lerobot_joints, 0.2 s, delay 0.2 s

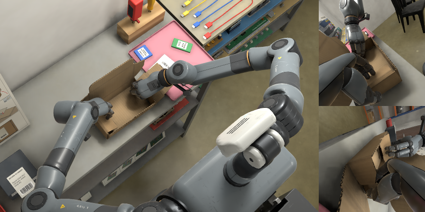R joints 35 64 -81 94 -38 3 47, 521 -154 26, 58 -2 -82, 3 100 0, 0, tips 15 41 123, 24 55 125, 6 53 124, -14 43 56. L joints 53 48 -75 96 94 -44 -46, 506 44 56, -1 0 -100, 3 100 0, 42, tips 17 -18 123, 26 -76 124, 6 -77 125, -13 -40 67. Torso joints 797. Camera 49 386 1544, 22 -33 -92, -66 -74 11
{"right_j1.pos": 35.0, "right_j2.pos": 63.7, "right_j3.pos": -80.5, "right_j4.pos": 93.6, "right_j5.pos": -37.9, "right_j6.pos": 2.9, "right_j7.pos": 47.0, "right_grip.pos": 0, "right_thumb_x.pos": 14.7, "right_thumb_y.pos": 40.7, "right_thumb_z.pos": 122.6, "right_index_x.pos": 24.2, "right_index_y.pos": 55.2, "right_index_z.pos": 124.7, "right_middle_x.pos": 5.6, "right_middle_y.pos": 52.8, "right_middle_z.pos": 123.8, "right_ring_x.pos": -13.5, "right_ring_y.pos": 42.7, "right_ring_z.pos": 56.4, "left_j1.pos": 53.1, "left_j2.pos": 47.5, "left_j3.pos": -75.2, "left_j4.pos": 95.8, "left_j5.pos": 94.3, "left_j6.pos": -43.6, "left_j7.pos": -46.4, "left_grip.pos": 44, "left_thumb_x.pos": 17.1, "left_thumb_y.pos": -18.1, "left_thumb_z.pos": 123.4, "left_index_x.pos": 26.2, "left_index_y.pos": -75.8, "left_index_z.pos": 124.2, "left_middle_x.pos": 5.6, "left_middle_y.pos": -77.3, "left_middle_z.pos": 125.4, "left_ring_x.pos": -13.1, "left_ring_y.pos": -40.2, "left_ring_z.pos": 66.7, "t1.pos": 796.6}

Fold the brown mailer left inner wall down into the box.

{"right_j1.pos": 35.1, "right_j2.pos": 63.2, "right_j3.pos": -80.7, "right_j4.pos": 92.8, "right_j5.pos": -37.8, "right_j6.pos": 3.4, "right_j7.pos": 47.0, "right_grip.pos": 1, "right_thumb_x.pos": 20.3, "right_thumb_y.pos": 67.5, "right_thumb_z.pos": 109.8, "right_index_x.pos": 23.1, "right_index_y.pos": 40.2, "right_index_z.pos": 118.2, "right_middle_x.pos": 5.6, "right_middle_y.pos": 39.4, "right_middle_z.pos": 116.7, "right_ring_x.pos": -13.4, "right_ring_y.pos": 42.3, "right_ring_z.pos": 56.8, "left_j1.pos": 53.2, "left_j2.pos": 47.3, "left_j3.pos": -75.3, "left_j4.pos": 95.5, "left_j5.pos": 94.0, "left_j6.pos": -43.7, "left_j7.pos": -46.3, "left_grip.pos": 43, "left_thumb_x.pos": 17.0, "left_thumb_y.pos": -18.4, "left_thumb_z.pos": 124.2, "left_index_x.pos": 25.8, "left_index_y.pos": -75.5, "left_index_z.pos": 124.0, "left_middle_x.pos": 5.6, "left_middle_y.pos": -75.4, "left_middle_z.pos": 125.3, "left_ring_x.pos": -13.1, "left_ring_y.pos": -40.2, "left_ring_z.pos": 67.4, "t1.pos": 796.2}
